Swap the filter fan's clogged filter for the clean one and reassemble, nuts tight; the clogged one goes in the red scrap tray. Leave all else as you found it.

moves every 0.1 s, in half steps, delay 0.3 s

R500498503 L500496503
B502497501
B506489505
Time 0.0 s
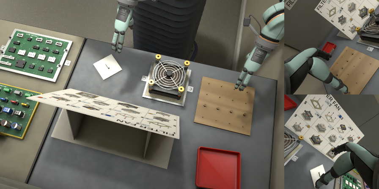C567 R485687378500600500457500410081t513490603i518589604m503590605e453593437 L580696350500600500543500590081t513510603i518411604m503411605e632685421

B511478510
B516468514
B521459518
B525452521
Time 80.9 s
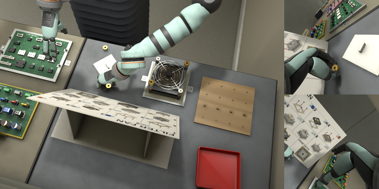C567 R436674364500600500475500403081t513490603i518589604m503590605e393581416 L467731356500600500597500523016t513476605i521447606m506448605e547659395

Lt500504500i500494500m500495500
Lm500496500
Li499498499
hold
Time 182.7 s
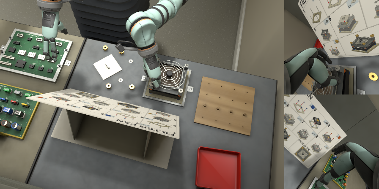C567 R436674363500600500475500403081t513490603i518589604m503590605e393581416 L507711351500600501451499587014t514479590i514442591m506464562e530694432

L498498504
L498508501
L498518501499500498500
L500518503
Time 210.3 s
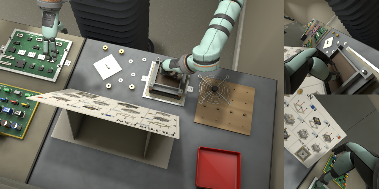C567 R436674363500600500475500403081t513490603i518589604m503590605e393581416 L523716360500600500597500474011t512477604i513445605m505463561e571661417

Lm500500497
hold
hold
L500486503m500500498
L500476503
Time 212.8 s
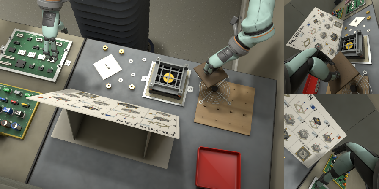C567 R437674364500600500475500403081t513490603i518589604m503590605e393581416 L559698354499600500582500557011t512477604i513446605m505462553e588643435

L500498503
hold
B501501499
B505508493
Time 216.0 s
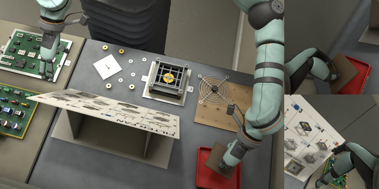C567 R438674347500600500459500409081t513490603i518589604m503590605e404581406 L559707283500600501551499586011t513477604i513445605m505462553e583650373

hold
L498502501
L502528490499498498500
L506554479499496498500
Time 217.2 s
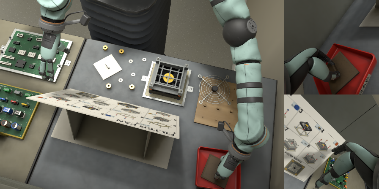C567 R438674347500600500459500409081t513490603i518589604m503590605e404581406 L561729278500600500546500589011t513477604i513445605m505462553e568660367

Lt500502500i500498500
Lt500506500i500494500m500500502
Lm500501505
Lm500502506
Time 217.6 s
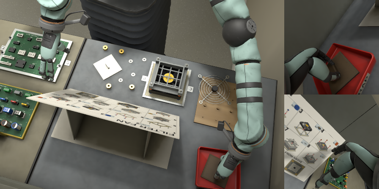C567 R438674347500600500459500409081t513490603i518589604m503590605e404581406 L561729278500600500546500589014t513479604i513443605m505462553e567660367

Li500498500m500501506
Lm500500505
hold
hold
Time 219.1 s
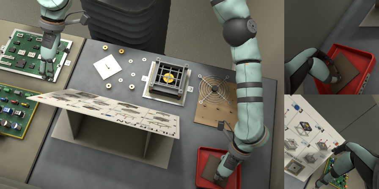C567 R438674347500600500459500409081t513490603i518589604m503590605e404581406 L561728278500600500546500589022t513485604i513437605m505464562e568660367

L500398506
L498420504
R498498501 L498454501
L498482501
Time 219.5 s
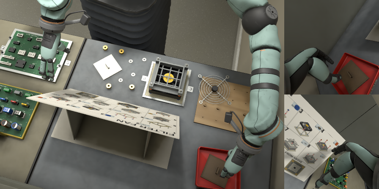C567 R438674347500600500459500409081t513490603i518589604m503590605e404581406 L561706279501600500546500589022t513485604i513437605m505464562e579652370

hold
hold
hold
hold
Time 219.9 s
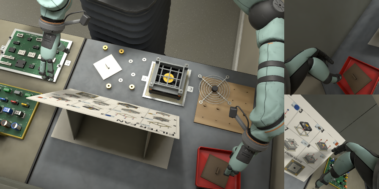C567 R438674347500600500459500409081t513490603i518589604m503590605e404582406 L561698278500600500546500589022t513485604i513437605m505464562e582647371

Lt500501500i500498500m500500501
Lt500506501i501492501m500499510
Lt500515501i504485501m499489528
Lt500522500i504478499m499465540
Lt500520498i505484498m500454532
Li504489498m501461516
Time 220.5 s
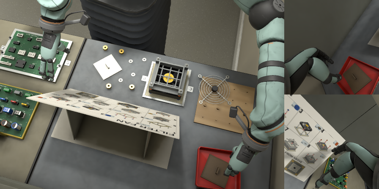C567 R438674347500600500459500409081t513490603i518589604m503590605e404581406 L561698279500600500546500589025t513486604i513434606m505464565e582647371

Lm501474503
Lm501488499
hold
hold
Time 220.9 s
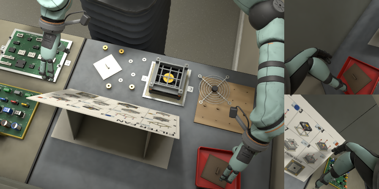C567 R438674347500600500459500409081t513490603i518589604m503590605e404581406 L561698278500600500546500589078t513508604i519413605m504423606e582647371

L502496540500512500500m500499500e529490525
L505496577500526500500
L509496604500538500500
L509496620500544500500
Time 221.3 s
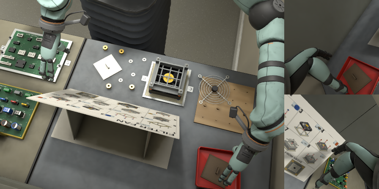C567 R438674346500600500459500409081t513490603i518589604m503590605e404581406 L561698279500600500547500588081t513510603i520411604m505411605e585646373

L501496625500546500500
L484496621503542500500t500492501i500503501m500503500
L450496605503528500500t500487501i500508501m500509500
L417496588503514500500t500484501i500511501m500512500
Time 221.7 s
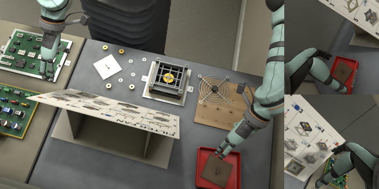C567 R438674347500600500459500409081t513490603i518589604m503590605e404581406 L562698299501600499567500575081t513510603i520411604m505410605e596642385

L401498578t500486500i500512500m500512500
L396498575501504502500t500487500i500511500m500512500
L396496572t500487500i500511500m500512500e495504491
L396496572t500487500i500511500m500512500e490526488
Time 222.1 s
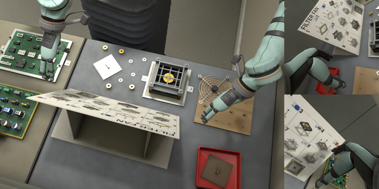C567 R438674347500600500459500409081t513490603i518589604m503590605e404582406 L552698321501600499581500559068t513499604i520419606m505418605e603635396

L394496573501502502500t500495500i500511500m500512500e483546483
L393496572t500497500i500511500m500511500e475560477
L395496570t500498500i500505500m500505500e465574474
L396496569500502503500i500504500m500504500e454582473
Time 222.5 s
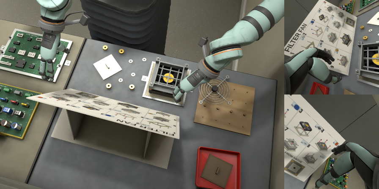C567 R438674347500600500459500409081t513490603i518589604m503590605e404582406 L530698336501600500582499558039t513483604i520432606m505433605e603635395

L397496571t500500499m500501500e440584469
L397496571t500496499i500504499m500504499e426586465
L396496569500502500500t500499500i500501500m500501500e411586465
L397496571t500496499i500503499m500502499e396582470
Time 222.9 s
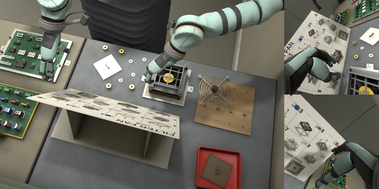C567 R438674347500600500459500409081t513490603i518589604m503590605e404582406 L507698351501600500582500557026t513480604i520442606m505442605e595651389

L397498571t501493499i500504499m500503499e385576479
L400508568501502502500t500500501i500499500m500499500e386570491
L417538557
L439570543
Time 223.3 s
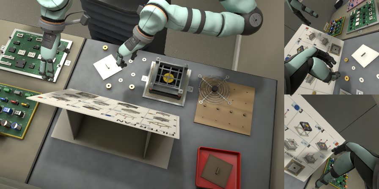C567 R438674347500600500459500409081t513490603i518589604m503590605e404581406 L484698366501600499583500556021t513478604i520444605m505444605e575670382

L469578526
L492570509
L503542500
hold
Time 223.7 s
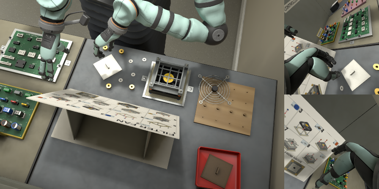C567 R438674347500600500459500409081t513490603i518589604m503590605e404582406 L465706378500600500583500555021t513477605i520444605m505444605e556684384

L501500502
hold
L500502503
L500524500499502498500
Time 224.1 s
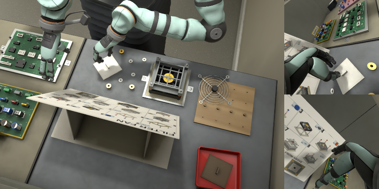C567 R438674347500600500459500409081t513490603i518589604m503590605e404582406 L465716379500600500583500555022t513478605i520443605m505444605e557686388

L500546497
L500546497500502500500
L502536499
L501528502
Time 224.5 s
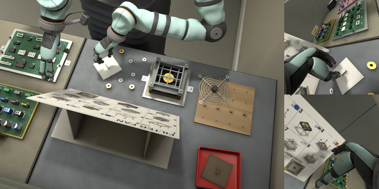C567 R438674347500600500459500409081t513490603i518589604m503590605e404582406 L464719379500600500584500555022t513478605i520443605m505444605e557686388

L500522503
L500512503
hold
hold
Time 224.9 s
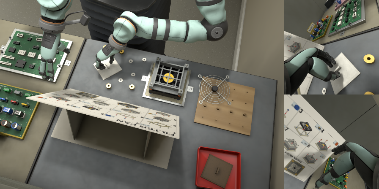C567 R438674347500600500459500409081t513490603i518589604m503590605e404582406 L465728378500600500584500554022t513478605i520443605m505444605e559686390

Lt500496499i500502500m500502500
Lt500494499i500504500m500504500
Lt500494500i500504500
Li500505500m500504500
Lt500497500i500505500m500504500
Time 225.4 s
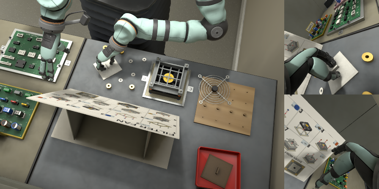C567 R438674347500600500459500409081t513490603i518589604m503590605e404582406 L465730378500600500584500554020t513476604i520444605m505444605e559686390

Lt500496500i500505500m500504500
Lt500496500i500505500m500504500
Lt500496500i500505500m500504500
Lt500496500i500505500m500504500
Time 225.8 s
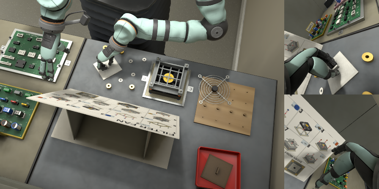C567 R438674347500600500459500409081t513490603i518589604m503590605e404582406 L465730378500600500584500554009t513471604i520450605m505449605e559686390

Lt500500499i500501500m500505500
Lt500497499i500502499m500501500
Lt501492497i499504498m500501498
Lt501487496i499505498m500502498
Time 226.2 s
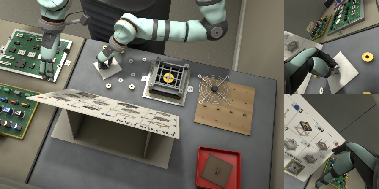C567 R438674347500600500459500409081t513490603i518589604m503590605e404582406 L465730378500600500584500554003t513469605i520454606m505453605e559686390

Lm500504498
Li499505498
Lm499505498
hold
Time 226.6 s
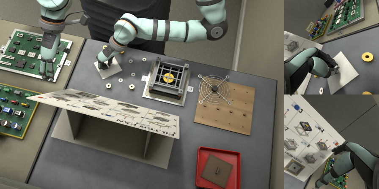C567 R438674347500600500459500409081t513490603i518589604m503590605e404582406 L465730378500600500584500554001t513467604i520455605m506453605e559686390

hold
hold
L498498501
L498500501
L500500500
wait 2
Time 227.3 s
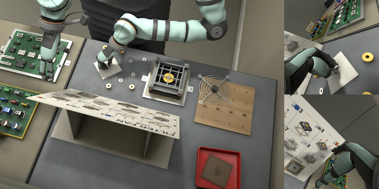C567 R438674347500600500459500409081t513490603i518589604m503590605e404582406 L465730378500600500584500554001t513467604i520455605m505454605e559686390

hold
L500484503e499494490
L500464503
L498438501
L498416501
L500406503
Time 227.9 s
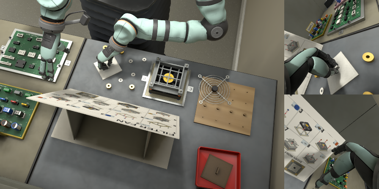C567 R438674347500600500459500409081t513490603i518589604m503590605e404582406 L465729378500600500584500554001t513467604i521455605m505453605e559686389

L500406503
L500414503e476488471
L500430503e476488471
L500460503
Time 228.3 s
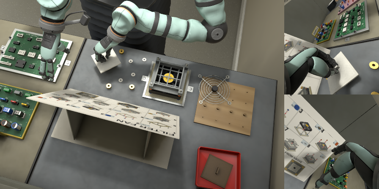C567 R438674347500600500459500409081t513490603i518589604m503590605e404582406 L465713378500600500584500554001t513467604i521455605m505453605e557684386

L498486501
hold
L500498503
hold
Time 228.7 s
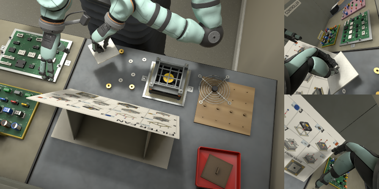C567 R438674347500600500459500409081t513490603i518589604m503590605e404582406 L465699378500600500584500554001t513467604i521455605m505453605e553682381

hold
L530498483
L563498460
L587498445500498500500
L600498439
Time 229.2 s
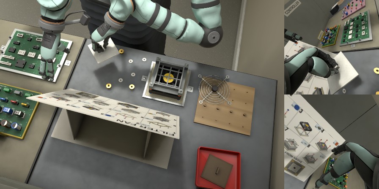C567 R438674347500600500459500409081t513490603i518589604m503590605e404582406 L466698377500600500584500554001t513467604i521455605m505453605e552682380

L605498435500498500500
L603496437t502489496i498506498m500505497
L602496435499498498500e588414533
L596498437
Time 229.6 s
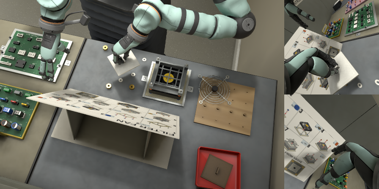C567 R438674347500600500459500409081t513490603i518589604m503590605e404582406 L486699365500600500584500555001t513467604i521455605m505453605e574671381

L583498446500498500500
L563496460
L534496479
L512498495
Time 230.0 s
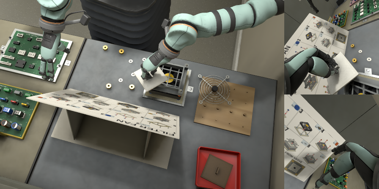C567 R438674347500600500459500409081t513490603i518589604m503590605e404582406 L508698350500600500583500555001t513467604i520454606m505454605e594652388

L500498503
hold
hold
hold
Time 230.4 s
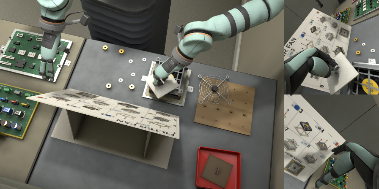C567 R438674347500600500459500409081t513490603i518589604m503590605e404582406 L515699346500600500583500556001t513467604i520454606m505454605e599643391

hold
L500498506
hold
hold
hold
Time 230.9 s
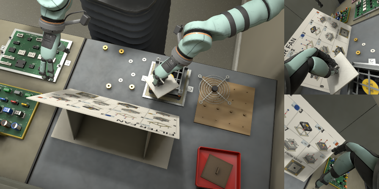C567 R438674347500600500459500409081t513490603i518589604m503590605e404582406 L515698346500600500583500556001t513467604i520454606m505454605e599644391

B498497503
B493486512
B487472523
B482460532
B479454537
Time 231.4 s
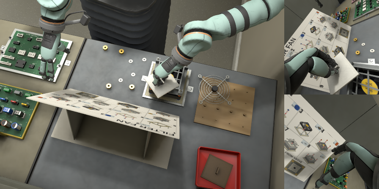C567 R438674346500600500459500409081t513490603i518589604m503590605e404582406 L515699346500600500583500556001t513467604i520454606m505454605e599644392

B479453537
B482459532
B487471524
B493486512
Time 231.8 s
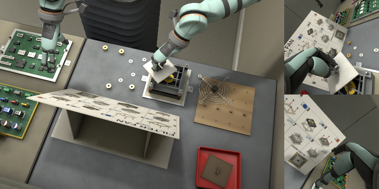C567 R436674356500600500468500405081t513490603i518589604m503590605e396581413 L513698363500600500577500563001t513467604i520454606m505454605e592644415

hold
hold
L505500496500500500500
hold
